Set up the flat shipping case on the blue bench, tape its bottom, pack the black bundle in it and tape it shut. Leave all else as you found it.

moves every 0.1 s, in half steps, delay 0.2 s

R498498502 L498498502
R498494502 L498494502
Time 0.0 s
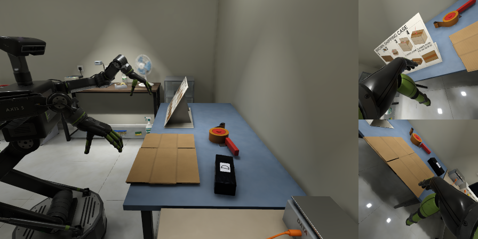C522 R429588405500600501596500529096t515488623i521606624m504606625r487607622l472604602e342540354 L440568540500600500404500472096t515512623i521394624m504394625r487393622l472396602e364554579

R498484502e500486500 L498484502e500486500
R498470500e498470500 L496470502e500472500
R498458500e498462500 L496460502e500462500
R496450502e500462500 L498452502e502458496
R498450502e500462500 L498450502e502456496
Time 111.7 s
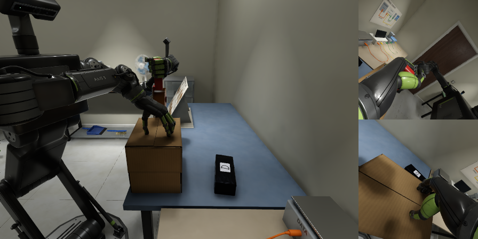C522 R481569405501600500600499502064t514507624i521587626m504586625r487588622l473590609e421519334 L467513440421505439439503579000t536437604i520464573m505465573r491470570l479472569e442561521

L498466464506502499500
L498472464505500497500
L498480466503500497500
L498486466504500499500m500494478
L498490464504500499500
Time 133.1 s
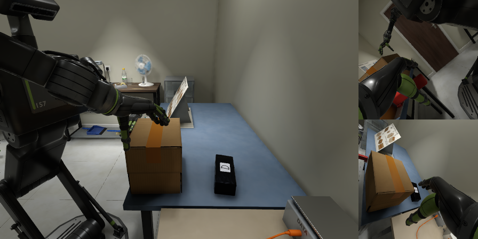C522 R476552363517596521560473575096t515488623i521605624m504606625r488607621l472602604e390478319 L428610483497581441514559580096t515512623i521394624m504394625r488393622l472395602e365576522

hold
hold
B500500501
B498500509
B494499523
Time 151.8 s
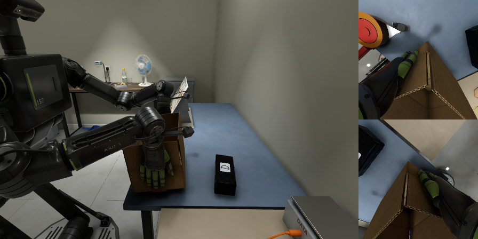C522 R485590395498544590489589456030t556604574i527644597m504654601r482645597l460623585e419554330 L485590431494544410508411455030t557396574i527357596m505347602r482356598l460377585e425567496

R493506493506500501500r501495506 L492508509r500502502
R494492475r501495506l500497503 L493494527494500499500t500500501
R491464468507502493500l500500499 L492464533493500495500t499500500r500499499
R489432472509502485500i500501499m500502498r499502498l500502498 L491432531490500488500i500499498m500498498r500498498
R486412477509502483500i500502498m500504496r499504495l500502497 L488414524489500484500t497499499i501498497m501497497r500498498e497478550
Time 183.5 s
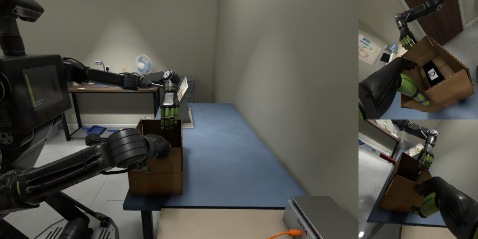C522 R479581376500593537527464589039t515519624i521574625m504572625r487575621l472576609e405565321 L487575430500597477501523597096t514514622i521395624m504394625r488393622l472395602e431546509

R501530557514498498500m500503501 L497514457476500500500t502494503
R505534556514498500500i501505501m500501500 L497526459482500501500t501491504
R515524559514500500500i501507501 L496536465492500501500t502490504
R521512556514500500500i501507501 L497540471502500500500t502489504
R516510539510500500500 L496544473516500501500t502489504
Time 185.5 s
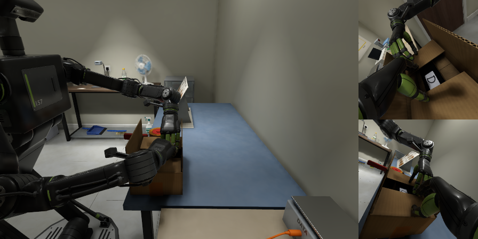C522 R483590391501584554531449580037t514523624i521575626m504574625r487575621l472576609e406574332 L488594415500600491499509600089t515505625i521402626m504399625r488397622l472398604e435549493

R496486477t502492502 L490506486508504499500t499509497m501487497
R497472471t501492501m499508501 L490514488512504498500t500507498m501490497
R496460475498500502500t500497500 L489522494512502498500m501495499
R496450485493506503500t499502499m500502500 L492522499510502500500m501500500
R496444497487514508500t499503499m500496499 L493518503m501502501
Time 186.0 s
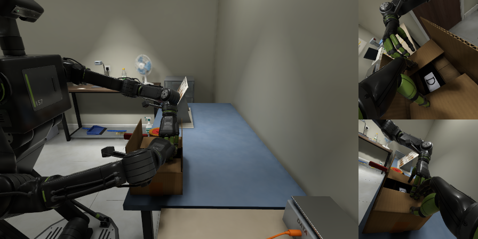C522 R482585385500585553531450581046t516516625i521574626m503579627r487575621l472576609e406571328 L487596412501600498501502600096t513515622i521394624m504385623r488393622l472398604e436548490

R496444510480520511500 L493512505504502501500t503499500m501504502
R493446517478524513500m500496499 Lt503498501m501506502
R483454515478526513500 L495506505t504497501m501507502
R471466514480528511500 Lt504496501m501508502
R460478512484530510500 Lt504495502m500507502
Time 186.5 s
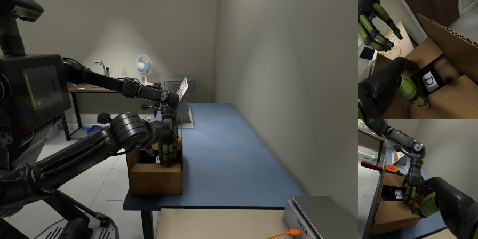C522 R481572386500593537550468580041t515519625i521574626m504575625r487575621l472576609e407564322 L487597412501600500502500600096t513516622i521394624m505388624r488393622l472398604e436548489

R452484510484532510500 Lt504494502m500506502
R449488512484532510500 Lt503494502m499505502
R451488512485532508500 Lt503494502m499505501
R451488512485532508500 Lt502494502
R451490514487532508500
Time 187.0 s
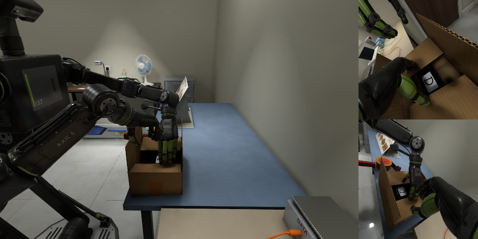C522 R469568388501597522574484565040t515519625i521574626m504574625r487575621l472576609e403561316 L486597412501600500502500600096t516511623i521394624m504394626r488393622l472398603e436548489

R447494526487532508500 Lt501495501m500501501
R444502541485532508500
R441514563485532506500 Lt500497500m500500501
R436522579487534504500 Lt500498500m500499500
R433522584487534504500e566498582 Lt499500499m500499499
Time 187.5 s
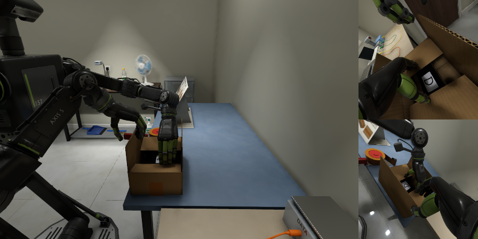C522 R454568397500600509591497541040t515519625i521574626m504574625r487575621l472576609e409560321 L486597412501600500502500600096t517508624i521394624m504396626r488393622l472397603e436548488

R443530574488530502500e561478571 Lm500499499
R462554557489520502500e541478547 Lt499500500m500498499
R482566538493512505500i501502501e518490525 Lt499498501
R493538517e506494511
R493514505 Lt498499500m500498500
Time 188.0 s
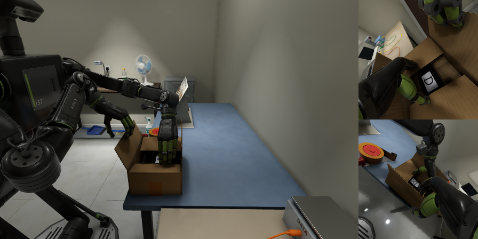C522 R443577413501600500598499518043t515519625i521578626m504575625r487575621l472576609e421557336 L486598412500600500502500600096t517508623i521394624m504395625r488393622l472397603e436548488

R492508501499498504500i501495500m501499500
Lt497500499
Ri500494499m501498500 Lm499498500
R498506502i500493499
R518502501i500493499m500498500
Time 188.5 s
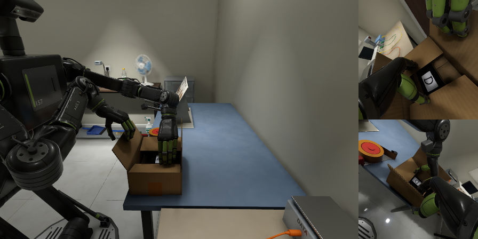C522 R443578413501600500599499517042t515519625i521577626m504575625r487575621l472576609e422557337 L486598412501600500502500600096t516508623i521394624m505394625r488393622l472397603e436548489

R541498499i500493499 Lt498500500
R556500495
R558506493m500501500 Lm499498500
R556518491500500502500i500501500
R550530490i500503501
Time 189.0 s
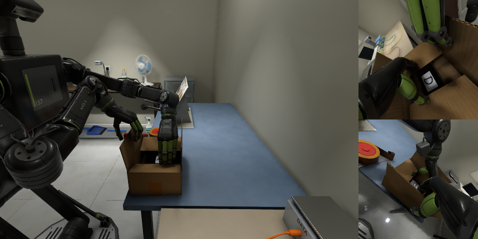C522 R454579413500600499598500518038t515519624i521570624m504574625r487575621l472576609e422555336 L486598412500600500502500600096t515508623i521394624m504394625r488393622l472397603e436548488

R538540490i500504501
R530546493 L500500502
R519538493t500503500e491508490 L500474502
R511526494t499505500 L500442502502500500500
R507518495t499506499 L508420503501500494500t501501500
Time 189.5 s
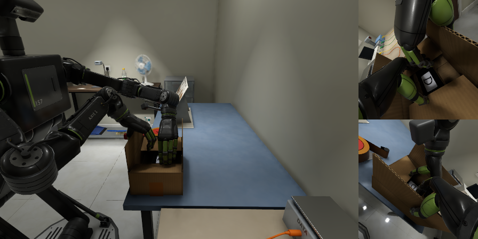C522 R463589411499600499598501518044t516515625i521574625m504574625r487575621l472576609e420558334 L486595412501600500502500600096t513507623i521394624m503393625r488393622l472397603e436547489

R504514499t499505499 L518412501500500488500t502500500m501499501e512450504
R502512498t500504499 L530408501501500482500t502501501m501501501e510444500
R500512498 L540408501500500478500t501503500m501502500e509446493
R500510498 L554430505498500473500t500503500
R500508500t500502500 L569458511499500469500t500503500
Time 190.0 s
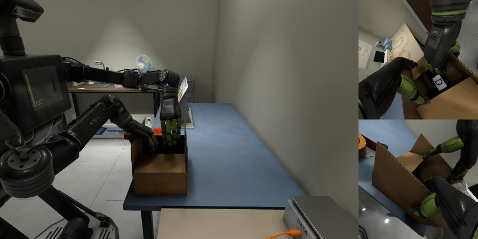C522 R465593410500600499598501518039t515520624i521574625m504574625r487575621l472577609e418559333 L494572412513599501502499600096t515510623i521394624m504393626r488393622l472397603e439534489

R500508498 L580478517500500465500
L584492520500500465500
R498504500 L554532517498500475500
Rt500501500r500499500 L512568512
L477556516501500496500
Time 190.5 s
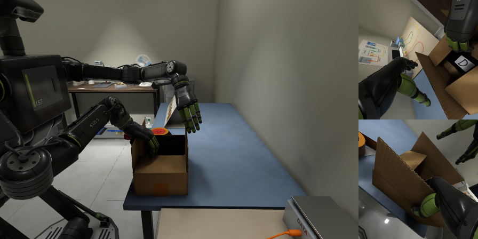C522 R465594410500600499598500518039t515520624i521574625m504574625r487575621l472577609e418559333 L514569416540592500502499600096t515513623i521394624m504394625r488393622l472397603e440533486

Rl501500500 L454520521500500500500e489516555
Rt500501501 L440504520500500510500i502501500
L431506515502502523500
Rl500501500 L426516504503506531500i509501501
Rt501507500r499502501l499501500 L422528495504510537500i513501502
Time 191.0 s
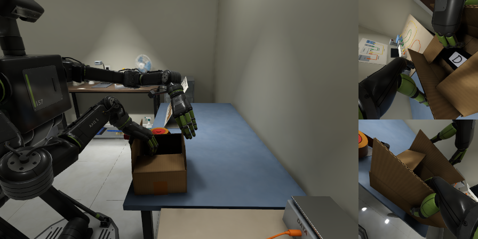C522 R463594411501600500598499520044t515515625i521574625m504574625r488573621l473576609e418560333 L506575422536593501497500600096t515512623i511394623m501394625r488393622l472397603e437537497

Rt501509499 L418546482504514539500i516501502m502499500
R502498500500500502500t501509499i500498500m500499500r499497501l499494500 L502498498501502496500t505500500i517503502m502501500r500501500l500499500
Rt500516498i500495499m500498499l500494500 Lt508502500i519504503m501501500
Rt500522497i500493498m500497499 Lt506501500i514503501m502501500
Ri500495499r500498499 Lt500501500
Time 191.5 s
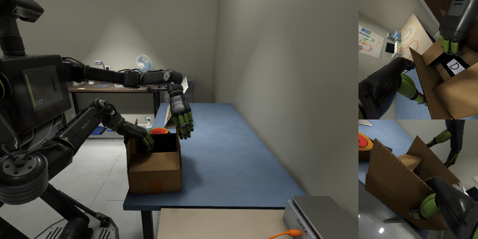C522 R461594412508600500597492522047t516511625i521572625m504574625r488571622l472573609e416561332 L504575423525597500490502599096t515511623i523396625m502394625r487394622l472396603e437538497

R505500497 Lt499500500i507503501
Rt501521497i500498500m500498500 Li506501500
R503488496t501519497i500499500m500499500 L492492501t499500500i506499500m501499500r500499500
R499468496t500516498i500501500 L502478500i505499500
R498440498t500512499i500503501m500502501 L502458498
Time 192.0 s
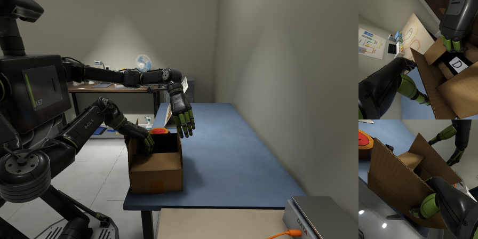C522 R461594412504600500597496522039t515515624i521566624m504570624r488572622l472572609e417561332 L505575423526597501492502600096t515511623i523397625m503395625r487394622l472396602e437537496

R498420500502502500500t500507500i500504501 L492440499500504498500i503498499
R498412500t500502500i500504501 L482438499498504500500i503497499
R497410495t499497500i500505500m500502500r500506500l500506500e524452504 L474450500493504505500i499497499
R495416491i500504500e520452499 L469466501489502508500i495499500
R494420485 L465478502486502512500i494500500
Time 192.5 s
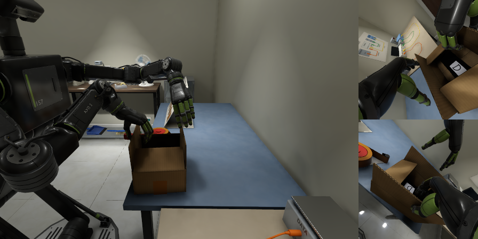C522 R461575411504600500598496521036t515522624i521572625m504573625r488570621l473573609e422552333 L503562422525597498494504600096t515512623i527394624m504394625r487393622l472396602e438532497

R485438479m500501500 L455488505481504515500e491512531
R468462472 L440492504477504518500i498500500e483524542
R457480467e484486465 L432498507474504520500
R455488464e480478460 L430500507474504522500
R464490472e484476465 L446500505479504517500
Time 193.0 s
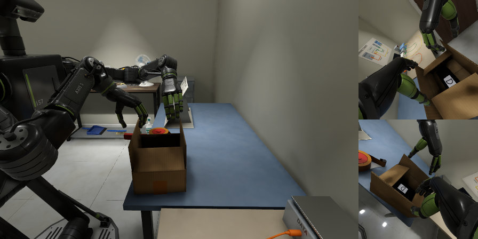C522 R455561404504600500598496521040t515519624i521574625m504574625r488575621l473577609e422544328 L489559423511597479495522597096t515512623i521394624m504394625r487393622l472396602e434537507

Re492488485 L475498502490502509500
hold
hold
L498498500
R484502514500498500500 L502518498498500500500
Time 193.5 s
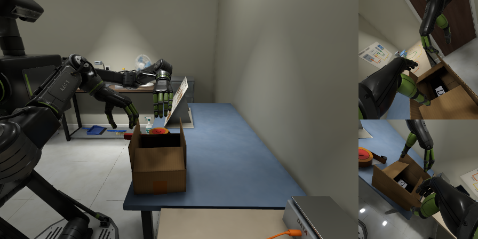C522 R451560401503600500598497521041t515519624i521574625m504574625r488575621l473577609e420541324 L482559423503595470495530595096t515512623i521394624m504394625r487393622l472396602e432542511

R464508537500494502500e518486523 L511556494494498501500
R456518547499494504500e523482530 L518580489494496501500
R460524544499494506500e520492528 L518580489492496501500
R471536528e508494511 L512570486490498500500
R486548512e497506493 L505558483490498498500
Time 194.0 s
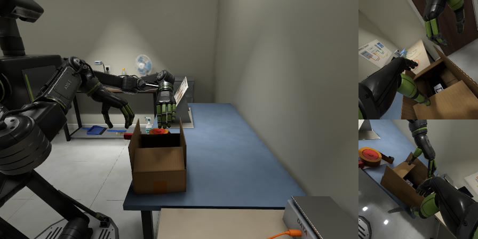C522 R443564409501600500597499525041t515519624i521574625m504574625r488575621l473577609e424539329 L486574421502594466493535594096t515512623i521394624m504394625r487393622l472396602e430550508

R496550501e491520492 L499542480494500499500
R500544498 L499528480498500500500t500501500
R502534498 L499520480502500500500
R504526499 L499520482508500499500
R506516499 L499522482518500501500
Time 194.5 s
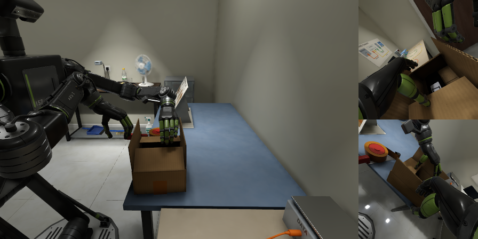C522 R442576411500600500597500525041t515519624i521574625m504574625r488575621l473577609e422543328 L487585416503593462492538592096t515515622i521394624m504394625r487393622l472396602e429557504

R506504499 L499522484528500503500t501497501
R506496499 L500526490532500501500t501496501
R504496501 L499528496534500502500
Rm499501500 L500534502530498501500t500496502
L499538508526498500500t500497501
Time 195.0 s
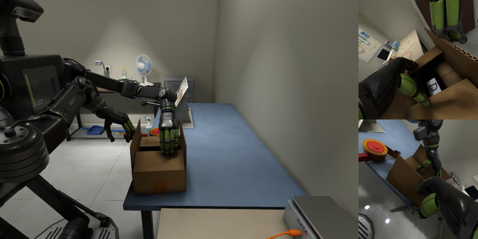C522 R444578410500600500597500525040t515519624i521574625m504573625r488575621l473577609e422544328 L487592414501599486492514599096t515513622i521394624m504393625r487393622l472396602e434551496

L498532510518500501500
R500498500 L499518508
L499508506502500500500m499503501
Rm500502500 Lt500502499
L497502504m499503501
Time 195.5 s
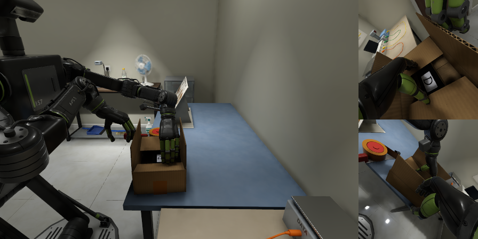C522 R444578410500600500597500526040t515519624i521574625m504574625r488575621l473577609e422544328 L487598415500600499492501600096t515509624i521394624m504392625r487393622l472396602e435549493

Lt500505498m500503501
R516494503m500502501 Lt499506497
R540490503 Lt500506497
R556492503
R561500502m500503500 Lt500504499
R559512498
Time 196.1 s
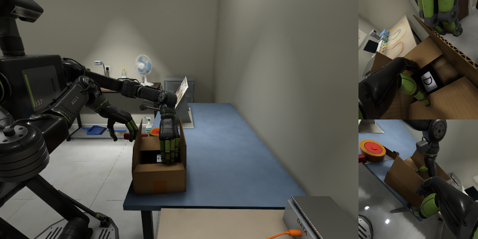C522 R449577411500600500597500525040t515519624i521574625m504573625r488575621l473577609e422543328 L487598415500600500492500600096t515513621i521394624m503394625r487393622l472396602e435549493

R553526497
R543542495m499505501e496512499 Lm501499500
R536554494m499506501 Lt503500500m501498500
R524548492m499506501 L498480502e503484505
R511534494m499506501 L496444501t504500500m501498500
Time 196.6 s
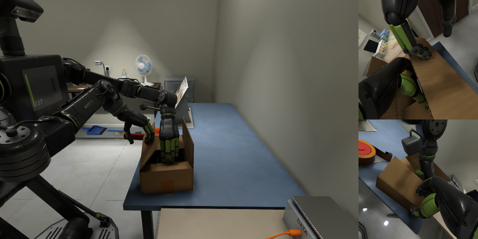C522 R463583410501600500597499526040t515519624i521574625m504572625r488575621l473577609e422545328 L487598415501600500492500600096t513516621i521394624m503396626r487393622l472396602e435549493

R505532493i500503501 L500412498501502496500i501500500m500498500
R504534490i500505501m499510503 L509402497500502488500
R502532490i500506502m499510503 L518396499499502482500t499497502i503499500
R501524492 L526396502502500478500
R501518494i500504501m499506502 L541416507502500474500t499497502
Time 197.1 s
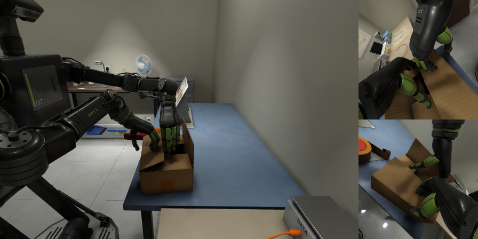C522 R466589410501600500597498526040t515519624i521572625m504574625r488575621l473577609e421548328 L489580416506600501491500600096t516516621i521395624m504393626r487393622l472396602e438539495

R499516496i500504501m499505502 L564448517501500470500e507466495
R498514498 L581476526501500470500e503482492
R498514498m499503501 L590490529501500468500i499500500e504490487
Ri500504500 L571522524502502474500
Rm500503501 L530562513501502484500
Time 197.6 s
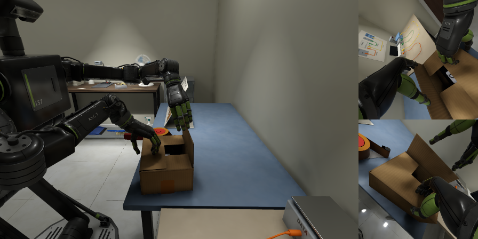C522 R467591409502600501597498526041t515519624i521573626m504577626r488575621l473577609e420549328 L507565420531595502491500600096t515512623i522394624m504393626r487393622l472396602e439531493

Ri499505500 L494570511
Rm500502501 L467544513500498498500
Ri499506501m500502502 L449520514501498506500i501500500
L439506512499500516500
L436508508500502524500i503502501
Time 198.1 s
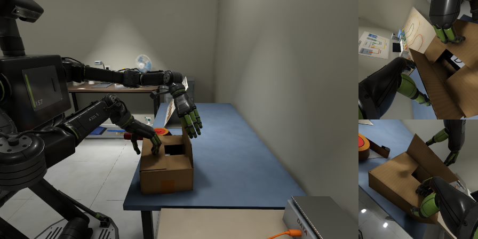C522 R467591409502600501597498526041t515519624i521574625m504576625r488575621l473577609e420549328 L510576424540591503491501600096t515512623i519393623m504393626r487393622l472396602e437538499

R494514497i500504500 L435512499499502532500
Rm500502501 L441524490498502536500
Ri501504500 L450536482498504536500i505501501
Ri501502500 L462546471499504532500
L474552463498504526500i506500500
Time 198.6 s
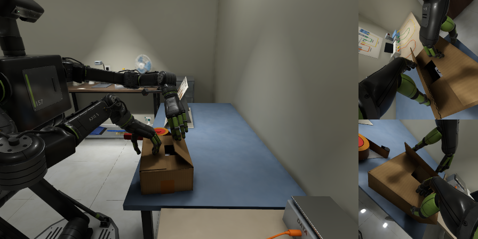C522 R467591409502600500597498526042t515519624i520577625m504575625r488575621l473577609e420549328 L495581424516599501490501599096t515512623i517395624m504393626r487393622l472396602e436541501

Ri501500500 L483548467499504518500i506500500e505514460
Rm500501501 L490538474i505499500
R494500499 L495510483i500499500
R494480499i500499500 L495480493i497499500m500499499
R494450499i500498500m499500501 L496448499
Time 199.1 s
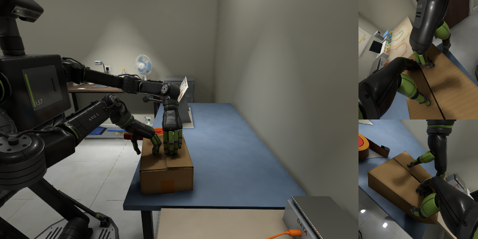C522 R467591409502600500597498526043t515519624i521577625m504576625r488575621l473577609e420548328 L490592417501600499491501600096t515512623i525395624m504394626r487393622l472396602e436545493

R494420501 L495420503i498500500
R494402501i500498500e518448503 L495404503
R493398503m500499499e517444505 L495400503502500500500
R495424503 L495426503m500500501
R497466504 L498466502
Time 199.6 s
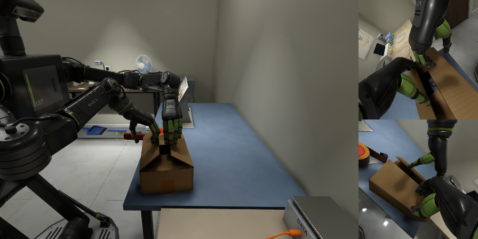C522 R467573409500600500597500525042t515519624i521574625m504576626r488575621l473577609e424538329 L490574417500600499492501600096t515512623i521395624m504393625r487393622l472396602e438535494

hold
hold
R498498500
hold
hold
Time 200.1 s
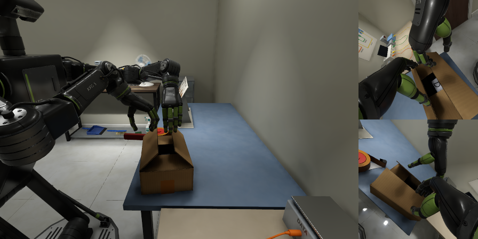C522 R467567409500600500597500525041t515519624i521574625m504574625r488575621l473577609e425536329 L490567417500600500492500600096t515512623i521394624m504393626r487393622l472396602e439533494

R496498499 L496496499
hold
L496498499
hold
hold
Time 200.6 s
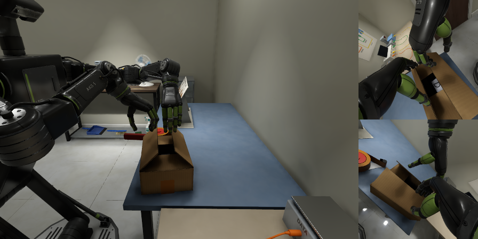C522 R466567409500600500597500525041t515519624i521574625m504574625r488575621l473577609e425536329 L490567417500600500492500600096t515512623i521394624m504393626r487393622l472396602e439533494

L467506539488506500500
L437512577476512500500
L423506597476512500500e443546626
L424496595480510499500e439528612
L424492593484508499500
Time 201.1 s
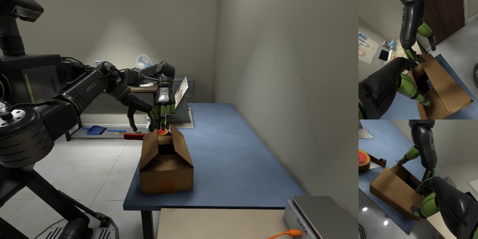C522 R466567409500600500597500525041t515519624i521574625m504574625r488575621l473577609e425536329 L479568429500599487498513599096t515512623i521394624m504393626r487393622l472396602e431540512

L425492587488508502500
L423496587487508504500
L423498587487508504500
L425504589488508502500
L424510589488508502500
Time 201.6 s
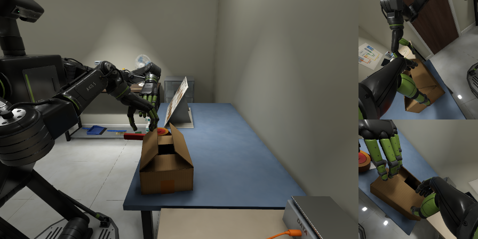C522 R466567409500600500597500525041t515519624i521574625m504574625r488575621l473577609e425536329 L459567453499596474505527596096t515512623i521394624m504393626r487393622l472396602e410544538

L425520587487508504500e403476561
L428526581487508504500e404470551
L432538578485508504500e410470540
L437552573485508504500
L450572557485508504500
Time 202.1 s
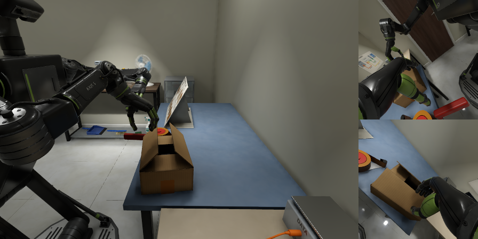C522 R466567409500600500597500525041t515519624i521574625m504574625r488575621l473577609e425536329 L440574476496592462510538592096t515512623i521394624m504393626r487393622l472396602e384538554

L465590541485506504500
L475600530487506504500
L480596525489506502500
L486560512494504501500
hold
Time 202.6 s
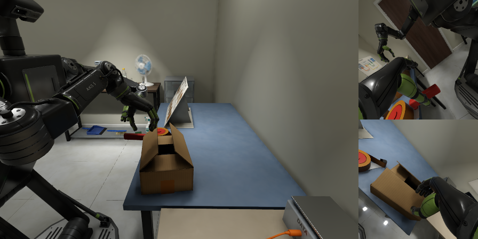C522 R467567409500600500597500525041t515519624i521574625m504574625r488575621l473577609e425536329 L431598488491587451515550585096t515512623i521394624m504393626r487393622l472396602e377541555

L496498499
hold
L498502498
L500528488
L497554479
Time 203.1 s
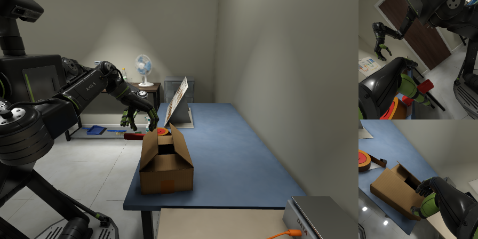C522 R466567409500600500597500525041t515519624i521574625m504574625r488575621l473577609e425536329 L430601489491586451515550585096t515512623i521394624m504393626r487393622l472396602e377542554

L496562475
L496560475e517536485
L496552473e512530486
L496544473500500498500e515530484
L494542473
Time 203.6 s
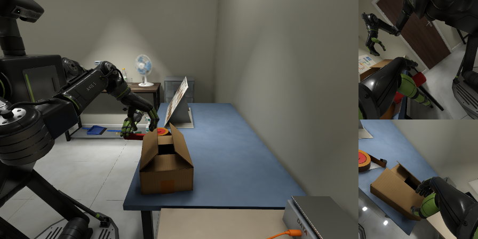C522 R466567409500600500597500525041t515519624i521574625m504574625r488575621l473577609e425536329 L429617483491586451515550585096t515512623i521394624m504393626r487393622l472396602e381552550

L494538475
L494524485
L497506493
hold
hold
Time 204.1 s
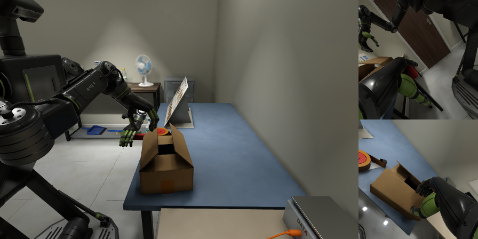C522 R466567409500600500597500525041t515519624i521574625m504574625r488575621l473577609e425536329 L428625478491587451515550585096t515512623i521394624m504393626r487393622l472396602e382557548

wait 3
L500498498
hold
hold
L498498498
hold
Lt505497501i500497499
Lt533476502i502488494m500492498r500497499l500499500
Lt556446489i504473484m500482495r499488496l498496497
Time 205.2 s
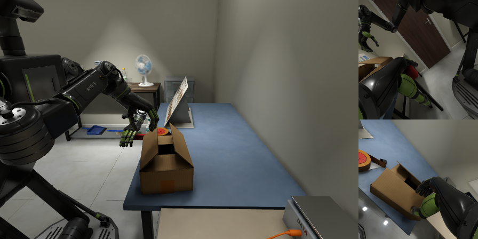C522 R466567409500600500597500525041t515519624i521574625m504574625r488575621l473577609e425536329 L429625478491587451515550585096t516512623i521394624m504393626r487393622l472396602e382557547

Lt551421469i505468477m500468487r497473486l494493495
Lt514414454m500468485r496470480l491487489
Lt485437463i502490490m501477486r497481486l491484486
Li501496496m501487489r498490491l494489489
Lt488490494i500501501m500495495l497495495
